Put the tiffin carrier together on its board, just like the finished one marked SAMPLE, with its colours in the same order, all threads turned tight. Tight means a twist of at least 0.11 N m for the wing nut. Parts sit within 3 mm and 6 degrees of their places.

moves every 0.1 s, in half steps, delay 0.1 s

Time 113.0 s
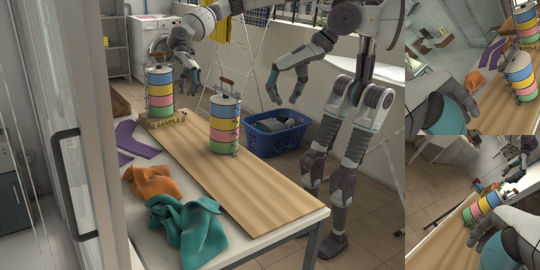C527 R482626594482593467562485423044t521526653i534590655m509591654e540543712 L561591478501600500600499501020t521462653i533422654m509422654e698532451

R502582500
R502558500
R500528500
hold
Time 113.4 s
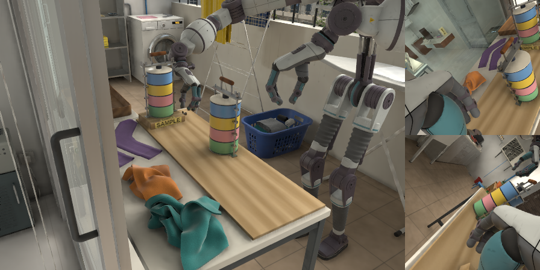C527 R482641594482593468562485423044t521526653i534590655m509591654e540552707 L561590478501600500600499501020t521462653i533422654m509422654e698532451

hold
hold
R502512500
R502524498
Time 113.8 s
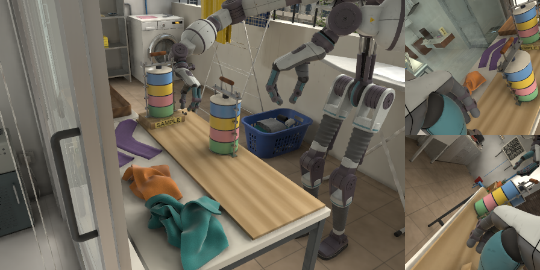C527 R482642595481593468562486423044t521526653i534590655m509591654e540553707 L561590478501600500600499501020t521462653i533422654m509422654e698532451

R502532498
R500530498e497508486
R502530498502500500500e497508486
R502526500e499510490
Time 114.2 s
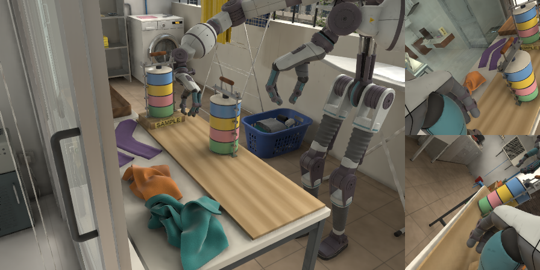C527 R482648594481593468562486423044t521526653i534590655m509591654e540555705 L561590478501600500600499501020t521462653i533422654m509422654e698532451

R504518506
R505504512
R507504515t502499500
R508502519
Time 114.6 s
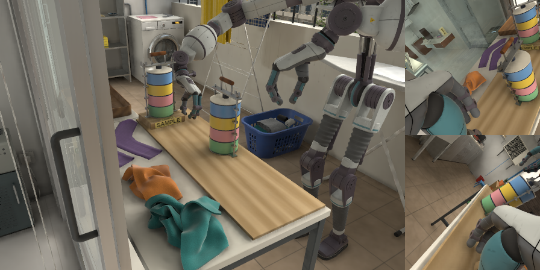C527 R483651595481593469562487423043t519527653i534590655m509591654e541556705 L561591478501600500600499501020t521462653i533422654m509422654e698532451

R508502519t503498501
R507502517t503497501
R509502517t504497501
R507502517
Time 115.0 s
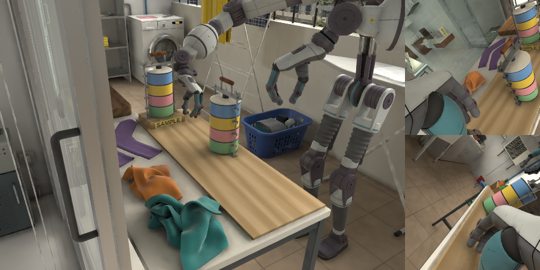C527 R484651599481593469562487423043t520527653i534590655m509591654e542555709 L561591478501600500600499501020t521462653i533422654m509422654e698532451

R507504515t504497501
R505502512t504497501
R502492504
R498480496500500500500
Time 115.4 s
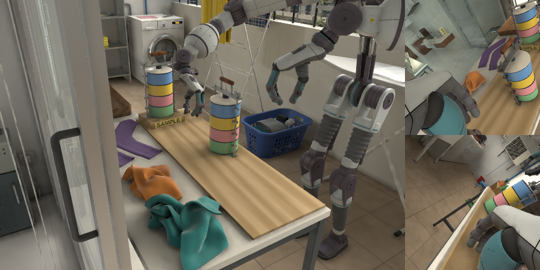C527 R486650602481593469562487423044t521526654i534590655m509591654e543555711 L561591478501600500600499501020t521462653i533422654m509422654e698532451

R492468499506504500500t502499500
R487464507516508501500t498501499e488458503
R483470515524514500500e484450497
R480480520530518500500e481452490
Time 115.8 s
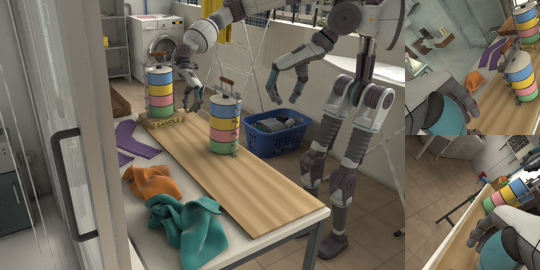C527 R484644603479595476559493420045t523525653i534590655m509591654e542550712 L561590479501600500600499501020t521462653i533422654m509422654e698532451

R478488524534518499500t499501500
R476490522536518499500
R478490520532518501500
R481490516526514502500
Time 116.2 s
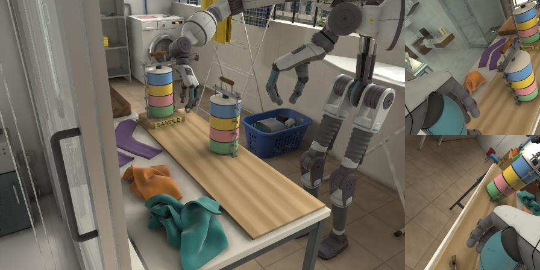C527 R479642608478598502548513413044t522526653i534590655m509591654e538541709 L561591478501600500600499501020t521462653i533422654m509422654e698532451

R491494511516508501500
R496496504
hold
hold
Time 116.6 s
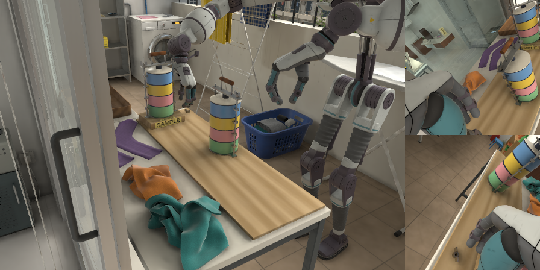C527 R477641611478597513543521412044t522526653i534590655m509591654e536538706 L561591478501600500600499501020t521462653i533422654m509422654e698532451

R502504500500510496500t500502500i500498500m500499500
R504506500502522494500t500505500i500495500m500495500
R506508500501528492500t500508500i500492500m500492500
R506508500501528492500t500510500i500495500m500490500e500492502
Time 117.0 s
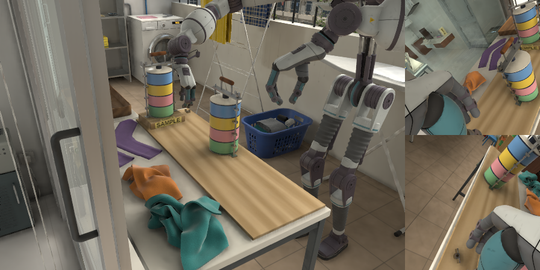C527 R478642611483597516532521408034t522531653i534585655m509586654e536538706 L561591478501600500600499501020t521462653i533422654m509422654e698532451

R506508502501530492500t500504500i500495500m500495500
R506506500502530494500t500503500i500495500m500496500
R506508502501530492500i500498500m500499500
R506508502499530492500t500507498i499497499m500496499
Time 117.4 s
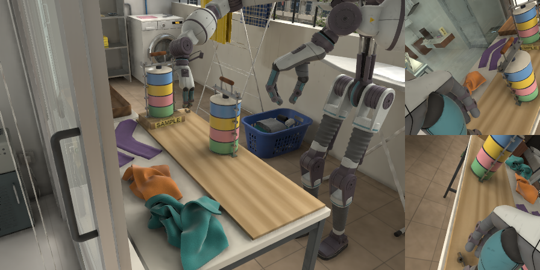C527 R479644611493598520513520403023t522536653i534579655m509579654e536537707 L561590478501600500600499501020t521462653i533422654m509422654e698532451

R506514502500526494500t500502500i500499500m500499500
R504520502502520496500t500503499i500498499m500498499
R502526500502512498500t499497501i500500501m500501501
R500526500t500498501e497506492
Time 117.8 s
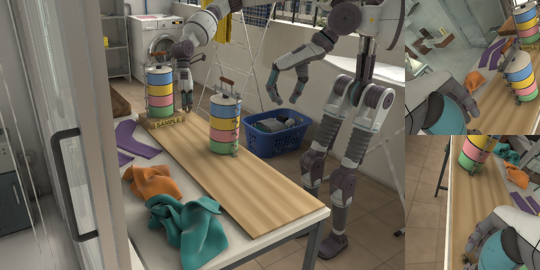C527 R481647612499598521499521402017t522540652i534577654m509577654e536538707 L561590479501600500600499501020t521462653i533422654m509422654e698532451

R502524500e497506492
R500520500e500508494
R500512500e500506496
Ri500501500
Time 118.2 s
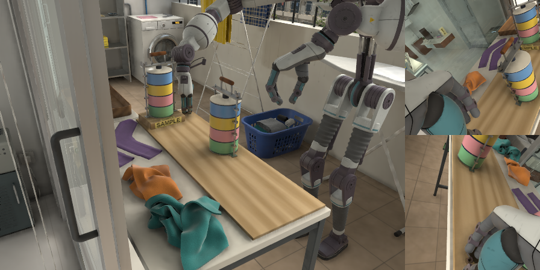C527 R481651611499598521498521402020t522537654i533577655m509579655e536539706 L561590478501600500600499501020t521462653i533422654m509422654e698532451

hold
Ri501502500
Rt500503500i501499500m500497500
R500502502t500506499i501496500m500494499
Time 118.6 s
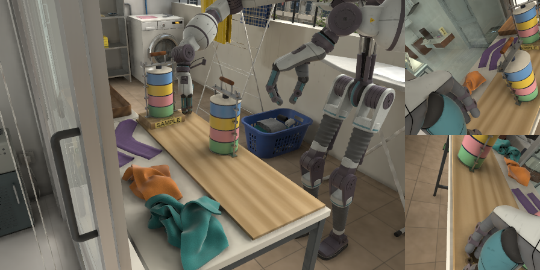C527 R481651611499598520498520402020t522537654i533577654m509578655e536539705 L561591478501600500600499501020t521462653i533422654m509422654e698532451

Rt500506499i500496500
Rt500505500i500496500m500495500
R500504502i500496500m500496500
Rt500503500i500496500m500495500
